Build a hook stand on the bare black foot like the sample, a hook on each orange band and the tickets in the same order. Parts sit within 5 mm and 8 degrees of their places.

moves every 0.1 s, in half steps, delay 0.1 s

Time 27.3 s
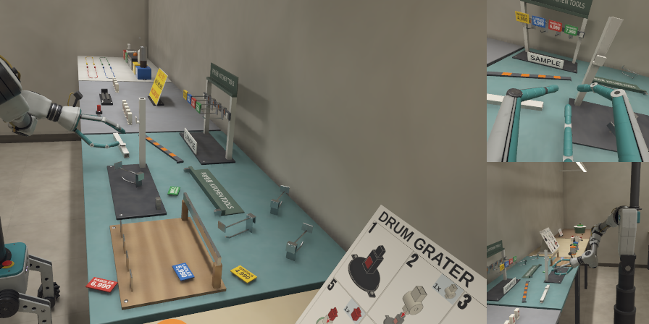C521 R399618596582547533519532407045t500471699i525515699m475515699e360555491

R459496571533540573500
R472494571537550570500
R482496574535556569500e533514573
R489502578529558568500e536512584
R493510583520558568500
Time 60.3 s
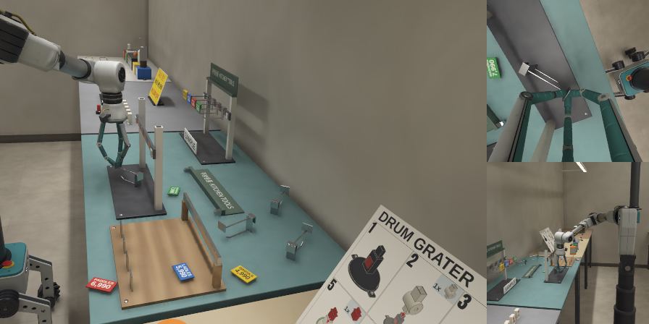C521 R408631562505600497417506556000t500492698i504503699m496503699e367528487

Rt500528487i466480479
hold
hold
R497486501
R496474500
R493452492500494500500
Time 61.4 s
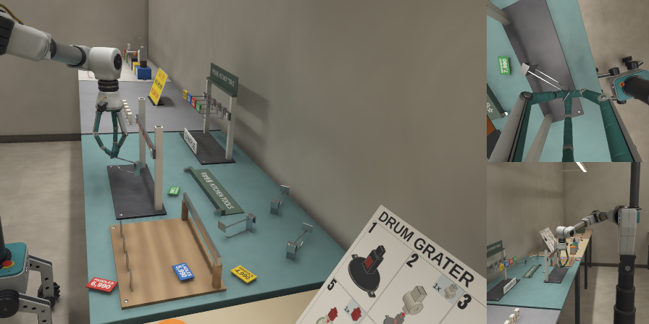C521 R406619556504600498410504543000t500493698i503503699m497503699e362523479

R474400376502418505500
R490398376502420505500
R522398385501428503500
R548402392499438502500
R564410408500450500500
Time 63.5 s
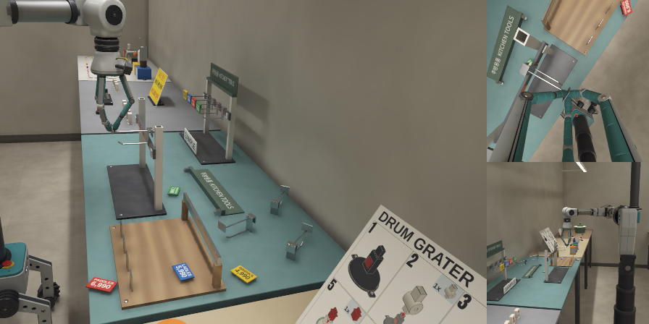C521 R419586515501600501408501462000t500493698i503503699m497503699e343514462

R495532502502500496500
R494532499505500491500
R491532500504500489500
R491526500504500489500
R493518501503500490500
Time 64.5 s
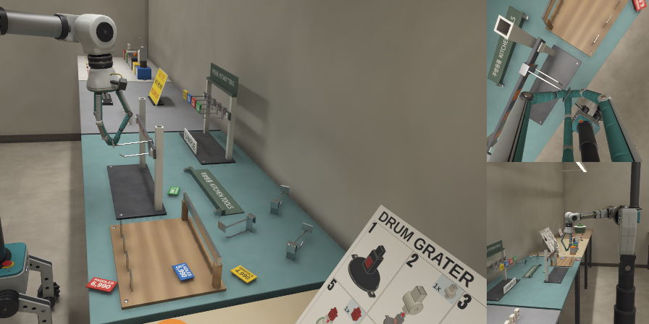C521 R419595515509600504408510462000t500493698i503503699m497503699e338515459

Rt500514495i482489491m518489491
Rt500499500i500500501m500500501
Ri501500500m499500500
Rt500499500i501500500m499500500
Rt500499499i501500499m499500499
Rt500498499i502501499m498501499
Rt500491501i509504500m491505500
Rt500491501i510505500m490505500
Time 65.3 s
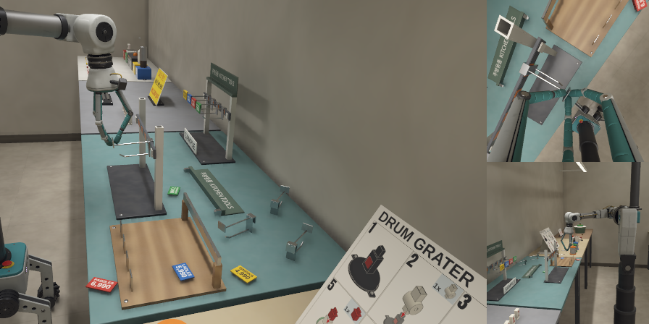C521 R419595516509600504408510462010t500487698i509506699m491506699e338515459

Rt500495501i507503500m493503500
Rt500501500i502501500m498500500
R496490500t500495501i506503501m494503501
R496476500t500488501i510506501m490506501
R496452498t500484500i514508500m486508500
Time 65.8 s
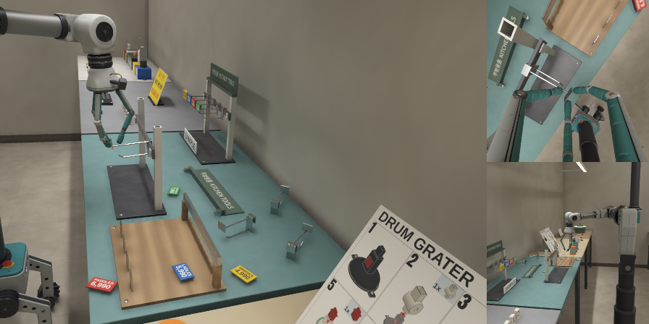C521 R419595515509600504408510462030t500479699i518511699m482511700e338515459

R502426496t500487500i512507500m488507500
R514412499500504500500
R531410501500510500500
R551422512501524503500
R565438527503542504500
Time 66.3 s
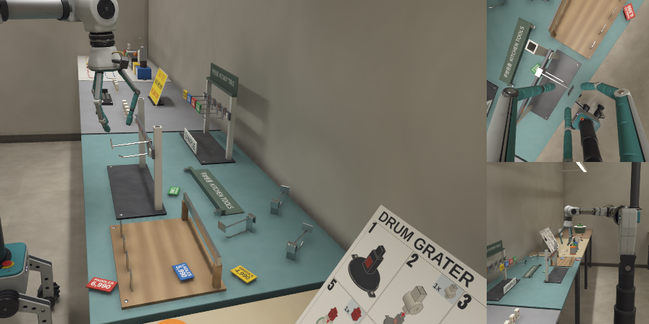C521 R423579515509600504406510467061t500463700i532519700m468519700e341513461

R581460544504562505500
R589486563506582506500
R593506576506596506500
R595520584506604506500
R594524586504606505500
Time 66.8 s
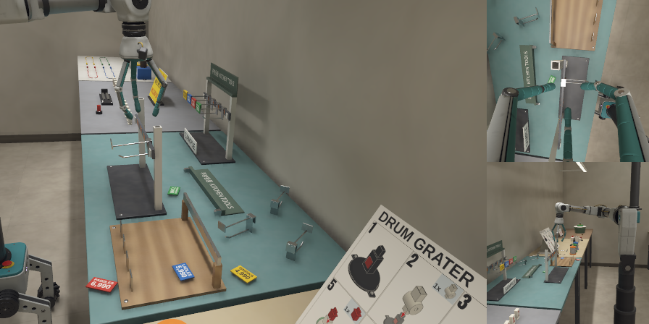C521 R440576525506600504401506515061t500463700i532519700m468519700e355513472

R594524586505606503500
R594524586505606503500
R595524584505608503500
R597524585503608504500
R594524586503608504500
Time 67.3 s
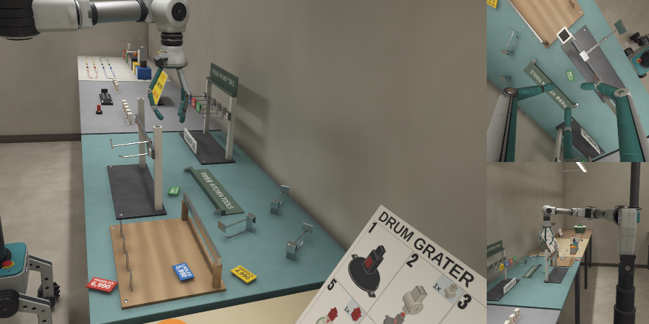C521 R462582544505600503445500583061t500463700i532519700m468519700e376516500

R585528578503608504500
R569538565504608502500
R543552542502608501500e528482611
R516568520502608501500
R491580495502608501500
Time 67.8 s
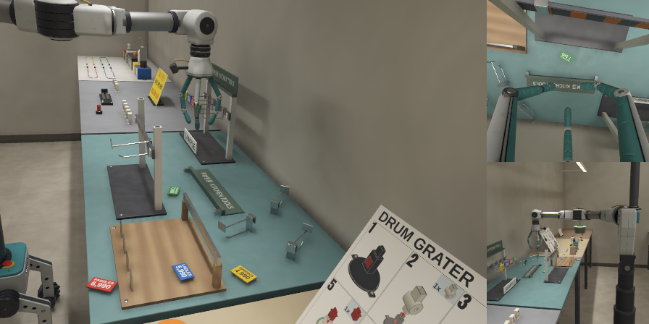C521 R476592557503600501518498598061t500463700i532519700m468519700e385515526

R470592479502608501500
R457604470503608504500e490546456
R454606468503608504500e484544450
R451606469503608504500e484544455
R448604469501606503500e485546460
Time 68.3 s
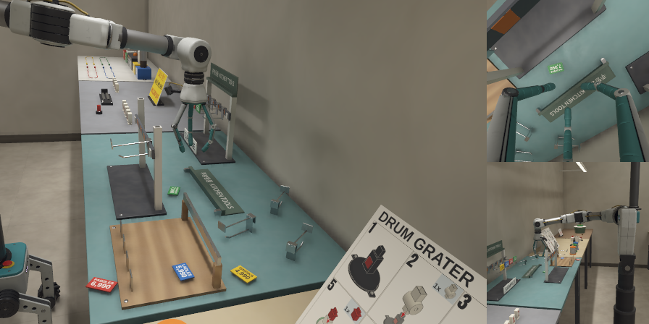C521 R469612551502600501581498559061t500463700i532519700m468519700e382523517

R452598471501600503500e484544466
R457588474499590502500
R466570479499572502500
R475548487499552502500
R483528493500532500500
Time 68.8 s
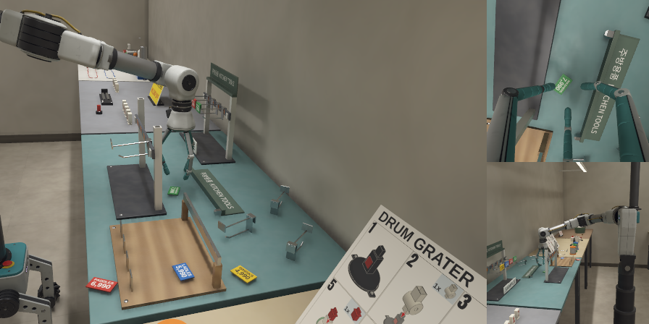C521 R461630546500600500600500503061t500463700i532519700m468519700e379530511

R490510497
hold
R496498500500502500500
hold
hold
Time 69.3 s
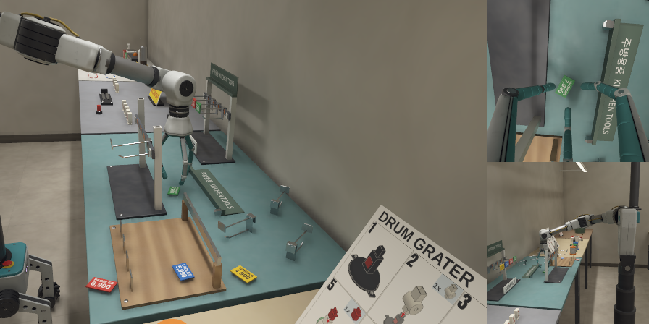C521 R461632545500600500600500496061t500463700i532519700m468519700e379531510

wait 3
R496494503
hold
hold
R496504500500498500500
R496514498
R496530498500496500500
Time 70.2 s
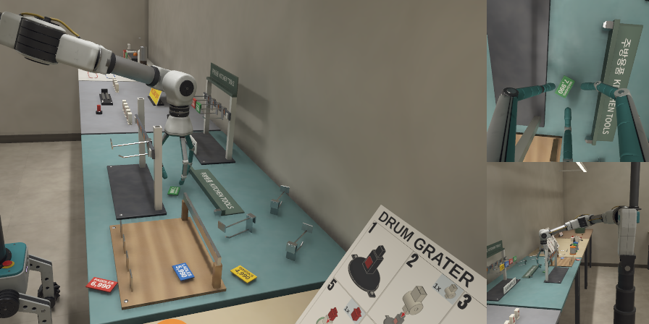C521 R461632546500600500600500496061t500463700i532519700m468519700e379531511

R498538499501494498500
R497542501
R497538501
R496530503
R497520501
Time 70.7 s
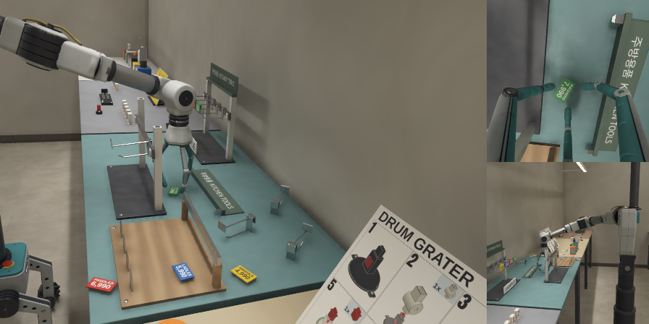C521 R461640545500600500600500499061t500463700i532519700m468519700e379536514

hold
hold
hold
Rt500503500i498498500m503498500
Rt500509500i493495500m508496500
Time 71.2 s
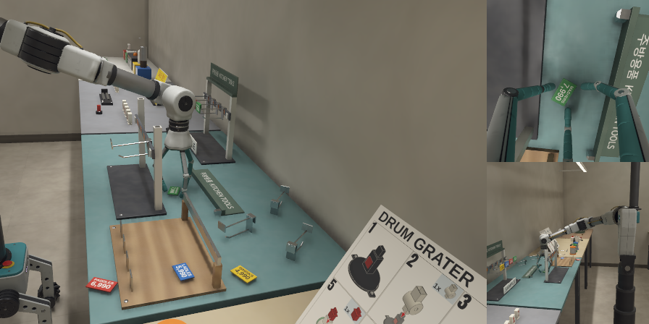C521 R461643545500600500600500499061t500463700i532519700m468519700e379537514

Rt500512500i489494500m511494500
Rt500512500i489494500m511494500
Rt500502499i498499499m502498499
Rt500506497i496495497m505495497
Rt500510496i491492496m509492496
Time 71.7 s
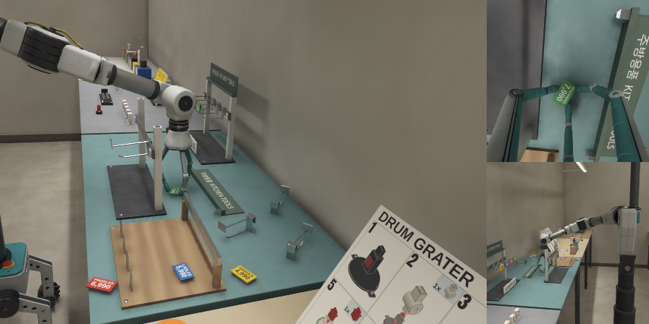C521 R461643545500600500600500499042t500472699i523515699m478514699e379537514

Rt500511497i490491497m510492497
Rt500512497m509491497
Ri495492498m506491498
Rt500511498i496491498m504490498
hold
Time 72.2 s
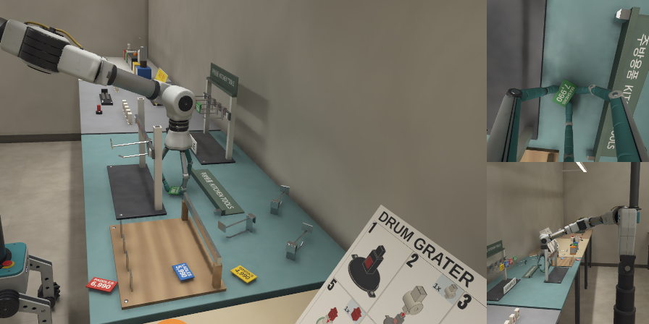C521 R461643545500600500600500499036t500472699i519513698m482513698e379537514

hold
R496488500t500512497i497491498m503491498
R497474501i492494497m508493497
R498450504502498496500e503474486
R501426507502498492500
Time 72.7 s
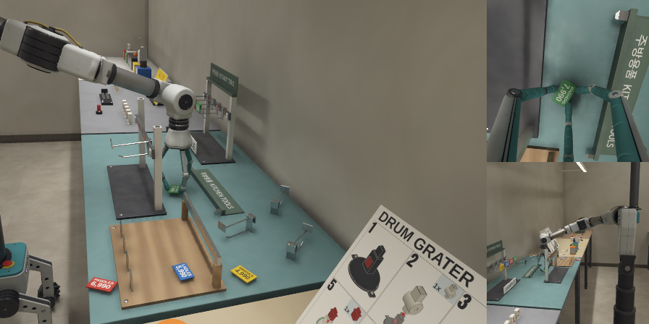C521 R461640545501600501600499499034t500472699i517513697m484513697e379535513

R507406513505498487500i495492498m505493498
R514388521509498480500
R521370528511496472500i496491498m504492498
R525356534513494464500e473450428
R528344536515494460500e471450432
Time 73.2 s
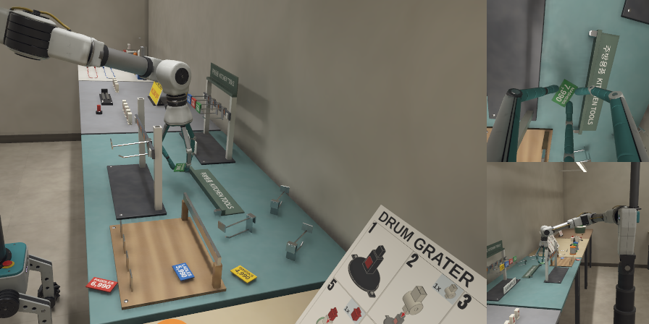C521 R466617550516599506599484501034t500472699i517513697m484513697e376525500

R529340539515494460500e471454441
R531338540515494460500i497490498m504491498e472460451
R531340542516494459500e478470461
R530340541514494458500e478472465
R524344540515494456500i494494498m505494498e478480465
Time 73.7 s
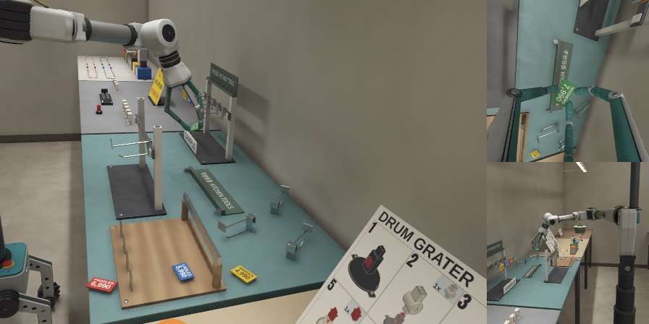C521 R475584558543589517590456502034t500471699i517512697m484512697e370517490

R504352543514494453500e471482457
R480362548515494451500
R447374555515494447500
R421382561517494443500
R397394567517494441500
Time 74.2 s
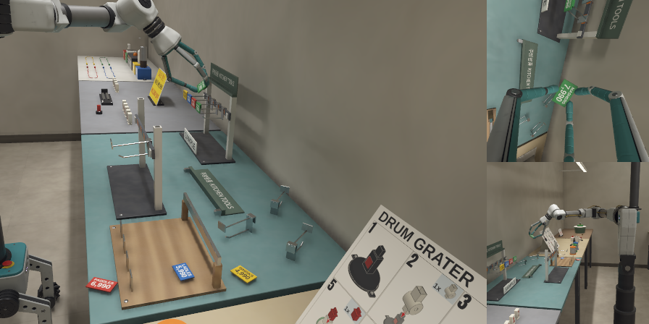C521 R474558567567569526572431499033t500472699i516513697m485513697e365514482

R386400570518494439500
R391410566516494445500
R406424558514494450500i495492498m505492498
R430442544511496463500
R454460530507498474500
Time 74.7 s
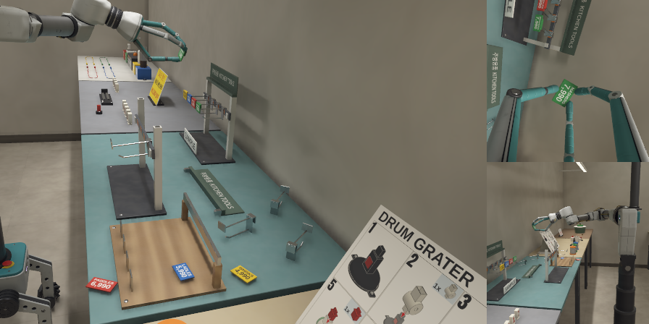C521 R454536581587533535538408492033t500472699i516513697m485513697e356520473

R472476517
R486488508501500494500
hold
hold
R497498501
Ri496491498m504492498
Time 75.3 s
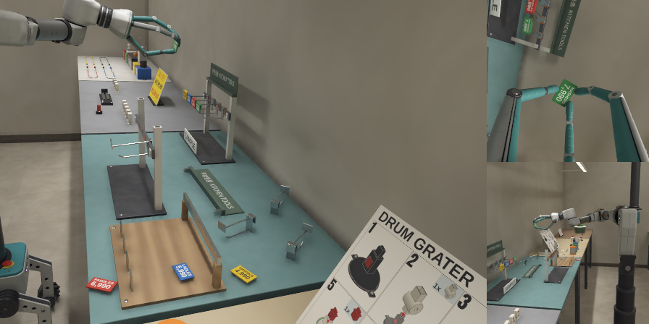C521 R451533583589527536533406490033t500472699i516513697m485513697e356521473

hold
hold
Ri494494498m505493498 B496496500
B489488499
B481478499
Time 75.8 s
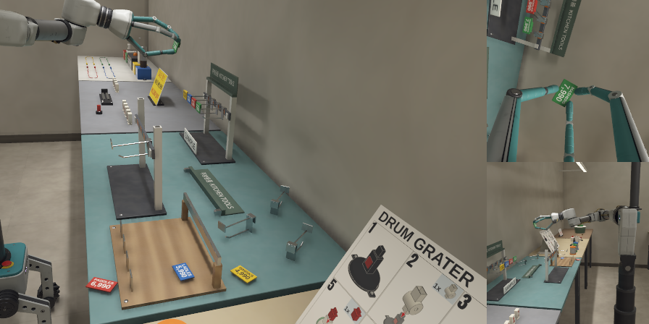C521 R450533582589528536533406491033t500472699i516513697m485513697e355521470

B473469499
B466461498
B461455498
B457451497
Ri496492498 B455449497
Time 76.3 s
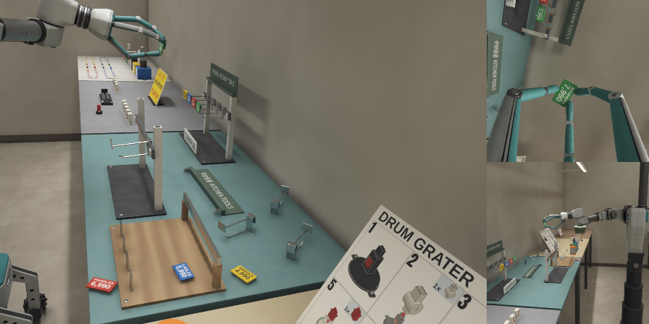C521 R442533558590527535533406490033t500472699i516513697m485513697e347521451

B454449497
B455450498
B456452498
Ri495493498 B460456498
B466462498
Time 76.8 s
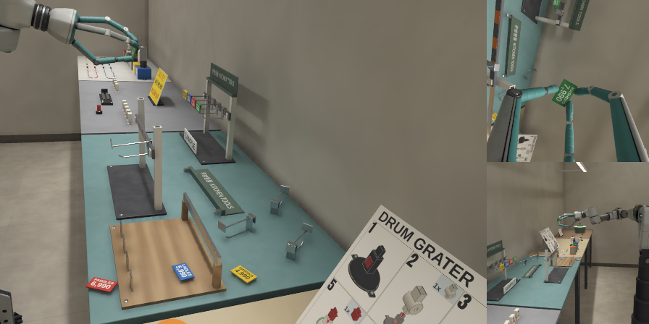C521 R431533523590527535533406490033t500472699i516513697m485513697e335521418

B473469498
B480476498
B487485499
hold
hold
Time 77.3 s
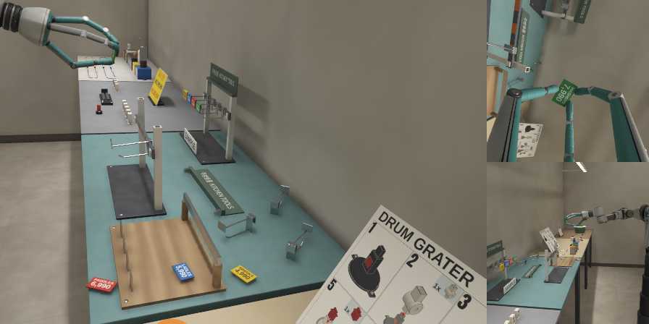C521 R425533506590527534533406490033t500472699i516513697m485513697e328521400

hold
hold
hold
hold
hold
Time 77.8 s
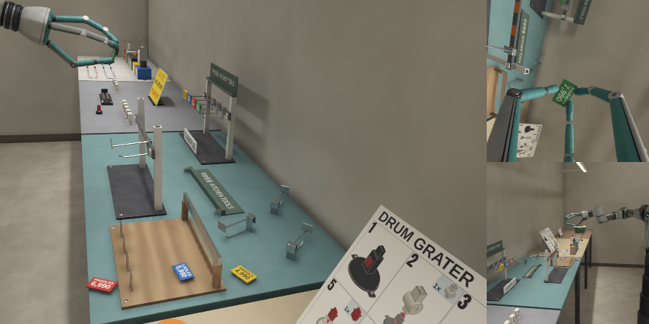C521 R424533508590527534532406490033t500472699i516513697m485513697e328521399

hold
hold
hold
R494508503
R490526506
R484556507
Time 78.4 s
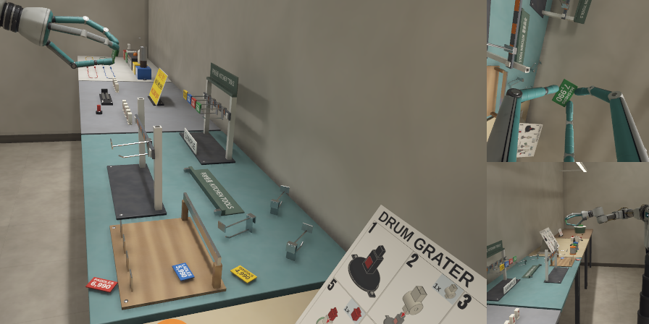C521 R425533507590527534532406490033t500472699i516513697m485513697e327521399

R480586512
R473620515
R467644518e497548505
R463660521e500554512
R463660521e501556514
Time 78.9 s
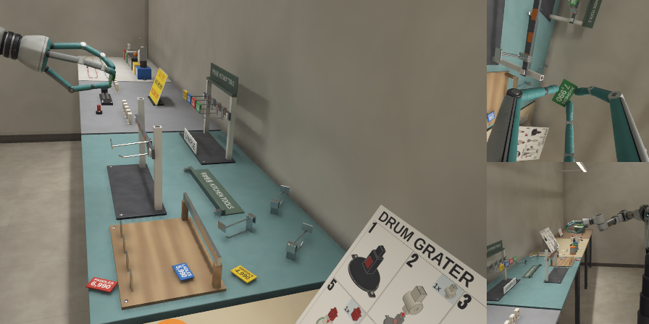C521 R421552509590527534533406490033t500472699i516513697m485513697e327528400

R464648519e500558516
R468628517500498500500e499552515
R475594512e498538512
R484564509e498526508
R490532506e498512504
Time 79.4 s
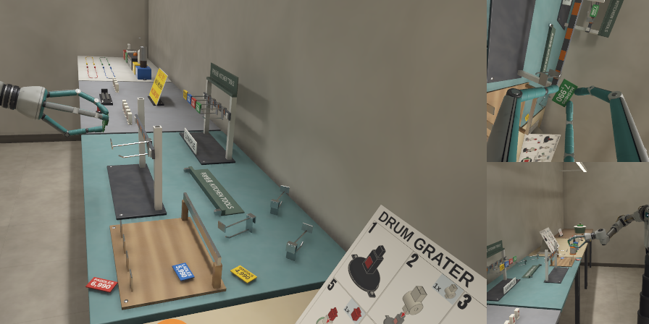C521 R415581513590527534532406490033t500472699i516513697m485513697e328539404

hold
hold
R497498501
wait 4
R498496499
hold
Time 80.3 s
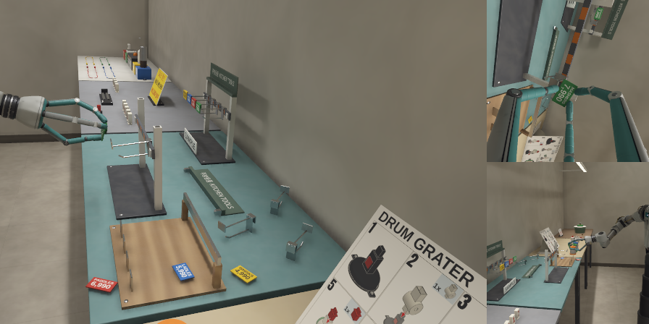C521 R414586513590527535533406490033t500472699i516513697m485513697e328541405

hold
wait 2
R503504504
R506510506
R513518509497500501500
R517520511
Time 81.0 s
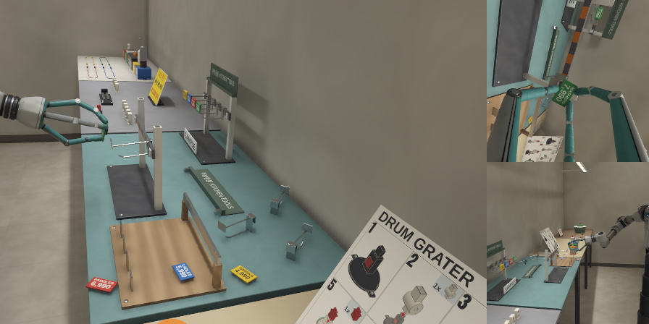C521 R415587513590527535533406490033t500472699i516513697m485513697e329542405

R521518512
R519512511
R512510507501500498500
R503510504502500496500
R496512503502500492500
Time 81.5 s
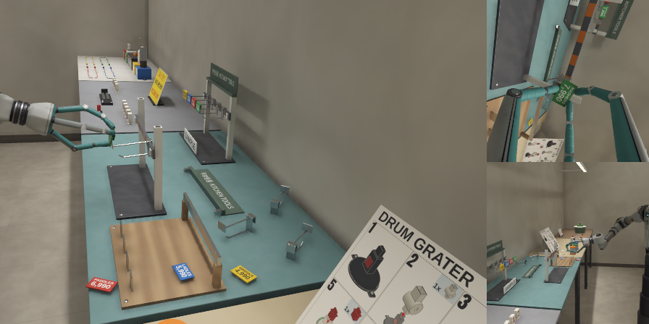C521 R419591515590528534533406491033t500472699i516513697m485513697e330544408

R494512503500500491500
R493510505499500490500
R493506505497500489500
R494504503495498484500
R494506503492498477500e501512507
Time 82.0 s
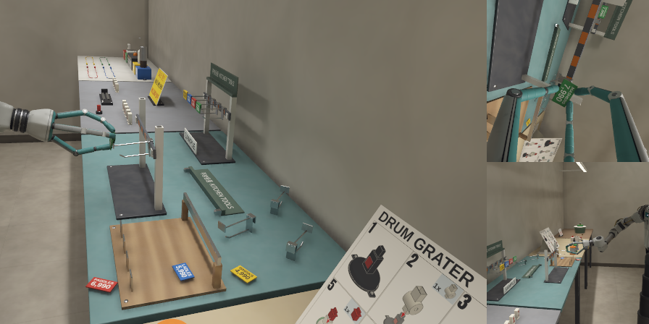C521 R419593515591523534527404491033t500472699i516513697m485513697e330547409

R495510502487498470500
R495512502486498467500
R496516500489498466500
R496516500494498469500
R496516500498498474500
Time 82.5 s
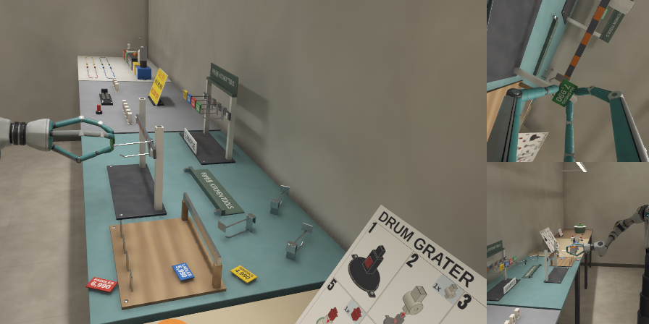C521 R418594515594505535506400499033t500472699i516513697m485513697e330552413

R497512501501500482500
R496506503501500489500
hold
hold
hold
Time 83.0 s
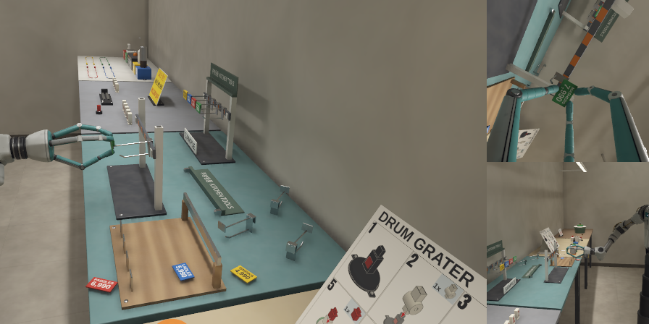C521 R418596515594496535496400499033t500472699i516513697m485513697e330555415

Rt500509498i496495499m504495499
Rt500503500i499498500m501498500
Rt500499500i501500500m499500500
Rt500499500i501500500m499500500
Rt500498500i502501500m498501500
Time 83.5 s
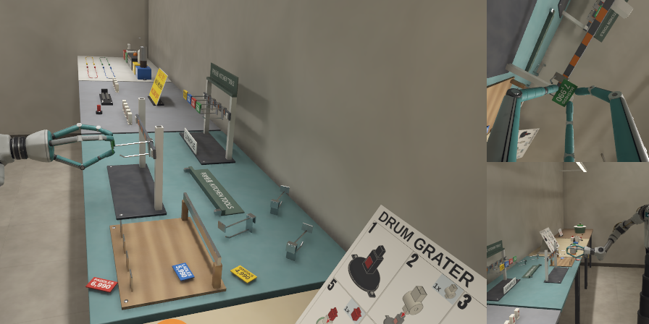C521 R418596515594496535496400499036t500470699i517514698m484514698e330555415

Rt500498500i502501500m498501500
Rt500496500i507503500m493503500
Ri508502501m491503501
Rt500499500i508501501m492502501
Ri505500501m495500501
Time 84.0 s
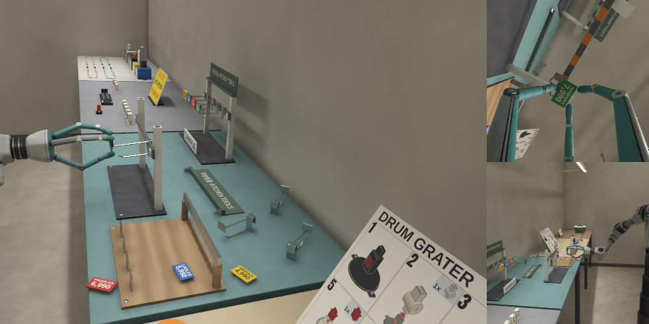C521 R418596515594496535496400499051t500466699i526516698m475517699e330555415

R494498499t500502500i500498501m500497501
R482498495t500507500i493496501m506495501
R465496490t500511500i491494500m510494500
R449482488497500501500t500511500i496498500m505497500
R442462493494500503500t500498500i496497500m498500500e488474468
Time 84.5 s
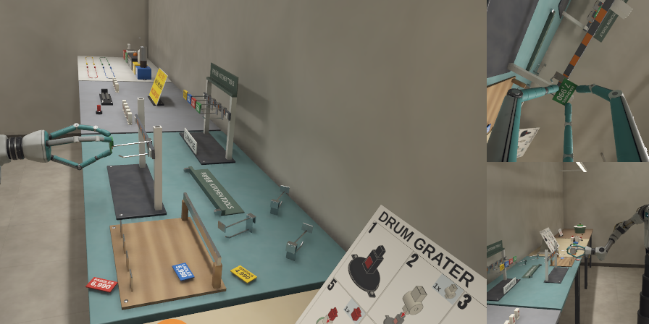C521 R414596514594496535496400499033t500477699i520512699m481511700e329555413

R449426506492502507500t500502499i495497499m504497499e493462467
R460396519488502509500t500507498i490494497m511493497e501454473
R468380528485502510500t500505500i499499500m504498500e504454477
R473380528485502510500t500498501i502501501e508456486
R478402524488502509500t500499502
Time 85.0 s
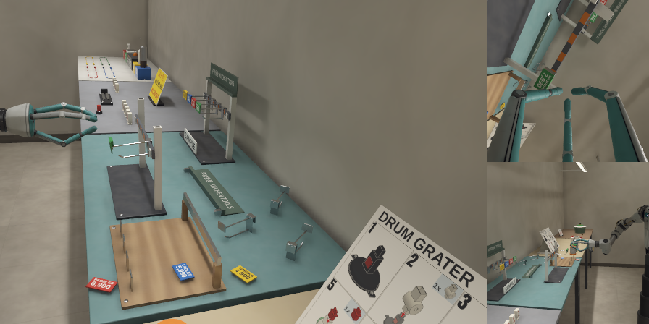C521 R406578516594505534502400508025t500479699i516509699m485509699e329547408

R483430518492502507500
R490460510t500502500
hold
hold
hold
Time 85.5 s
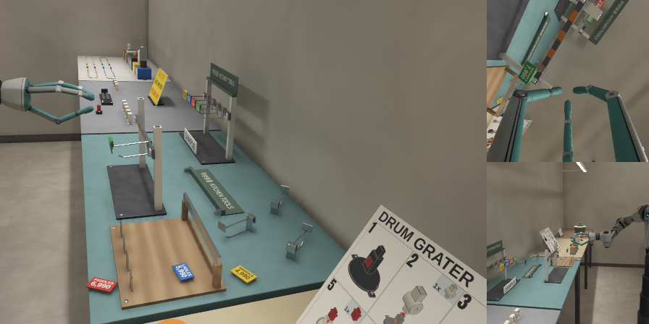C521 R404569518594509533506401511026t500480700i517509699m484510699e330544408

hold
B502498500
B506494500
B513488500
B520482500
R502500496 B527476500
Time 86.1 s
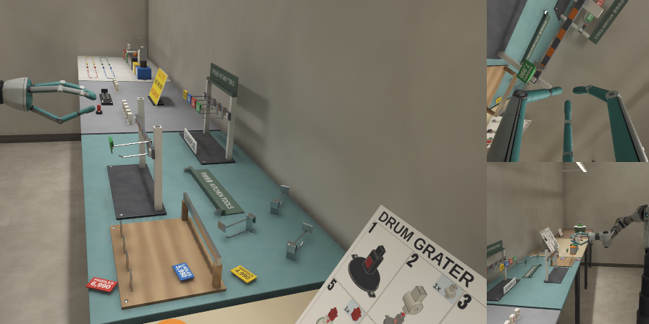C521 R407569518594509533505401511026t500480700i517509699m484510699e333544407

B532470501
B538465501
B543461501
B548458500
B551455501
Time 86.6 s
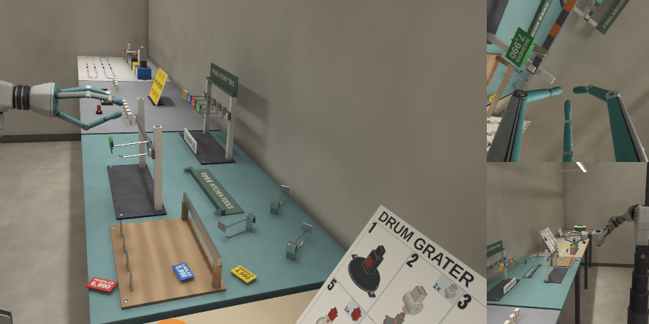C521 R432569508594509533505401511026t500480700i517509699m484510699e361544396

B553452501
B554450501
B555450501
B555450501
B554452501
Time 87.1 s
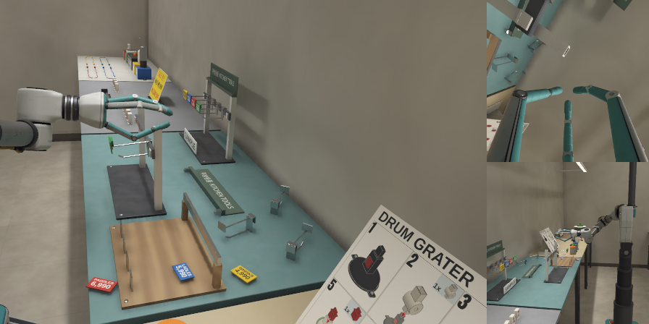C521 R467569495594509533506401511026t500480700i517509699m484510699e396544383

B552453501
B549456501
B545459500
B540464500
B535469500
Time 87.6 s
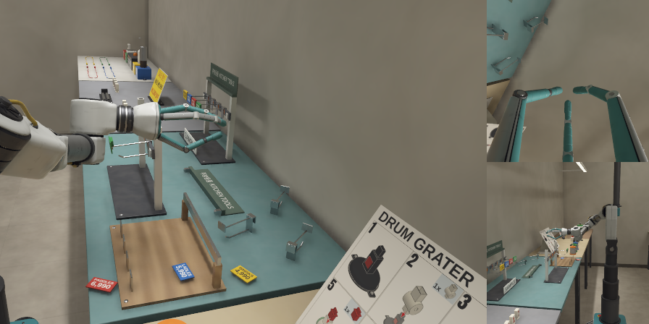C521 R499569483594509533506401511026t500480700i517509699m484510699e428544372

B529474501
B523479501
B516485501
B509492500
hold
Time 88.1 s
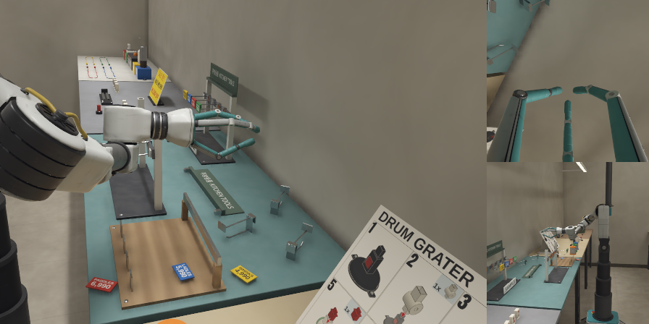C521 R514569478594509534506401511026t500480700i517509699m484510699e442544367

hold
hold
hold
hold
hold
